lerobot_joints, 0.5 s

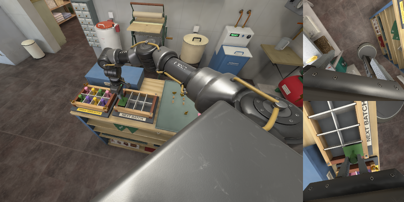R joints 85 9 -108 51 -72 8 93, 639 -172 1007, 0 0 -100, -66 75 0, 24. L joints -15 134 20 108 -74 39 127, 414 480 1359, 0 0 -100, 0 -100 0, 110. Torso joints 920. Base. Head -36 53. Camera 110 -45 1607, 49 -36 -80, -59 -81 0
{"right_j1.pos": 84.7, "right_j2.pos": 9.0, "right_j3.pos": -108.2, "right_j4.pos": 51.2, "right_j5.pos": -71.6, "right_j6.pos": 7.6, "right_j7.pos": 93.2, "right_grip.pos": 22, "left_j1.pos": -15.0, "left_j2.pos": 133.8, "left_j3.pos": 19.8, "left_j4.pos": 108.0, "left_j5.pos": -73.9, "left_j6.pos": 39.2, "left_j7.pos": 127.5, "left_grip.pos": 100, "t1.pos": 919.5, "forward.pos": 0.0, "left.pos": 0.0, "turn_left.pos": 0.0, "pan.pos": -36.1, "tilt.pos": 52.8}

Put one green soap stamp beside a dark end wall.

{"right_j1.pos": 83.5, "right_j2.pos": 8.3, "right_j3.pos": -108.7, "right_j4.pos": 49.5, "right_j5.pos": -70.6, "right_j6.pos": 7.7, "right_j7.pos": 92.3, "right_grip.pos": 16, "left_j1.pos": -15.0, "left_j2.pos": 133.8, "left_j3.pos": 19.8, "left_j4.pos": 108.0, "left_j5.pos": -73.9, "left_j6.pos": 39.2, "left_j7.pos": 127.5, "left_grip.pos": 100, "t1.pos": 919.5, "forward.pos": 0.0, "left.pos": 0.0, "turn_left.pos": 0.0, "pan.pos": -36.1, "tilt.pos": 52.8}
